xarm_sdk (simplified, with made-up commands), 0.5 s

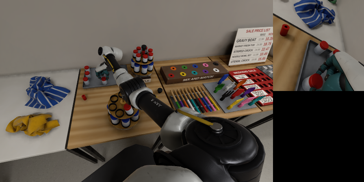R 678 -217 54, 0 0 -100, 64 77 0, 16, tips 15 24 124, 15 67 125, 7 44 71, -10 40 63, -21 39 57. Base. Head -37 48. Camera 84 -50 630, 49 -39 -78, -59 -80 3
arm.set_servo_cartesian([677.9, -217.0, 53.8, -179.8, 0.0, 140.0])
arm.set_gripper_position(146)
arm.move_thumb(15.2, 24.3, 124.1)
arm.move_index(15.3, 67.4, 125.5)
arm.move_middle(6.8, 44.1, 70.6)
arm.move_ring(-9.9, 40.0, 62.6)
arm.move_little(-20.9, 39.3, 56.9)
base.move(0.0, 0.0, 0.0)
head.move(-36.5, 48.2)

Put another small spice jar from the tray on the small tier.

arm.set_servo_cartesian([638.6, -241.5, 122.9, -179.9, 0.0, 145.2])
arm.set_gripper_position(18)
arm.move_thumb(15.9, 35.8, 121.5)
arm.move_index(16.3, 55.3, 122.6)
arm.move_middle(6.9, 44.2, 65.1)
arm.move_ring(-9.8, 41.1, 57.5)
arm.move_little(-20.8, 39.6, 53.9)
base.move(-0.1, -0.2, 0.0)
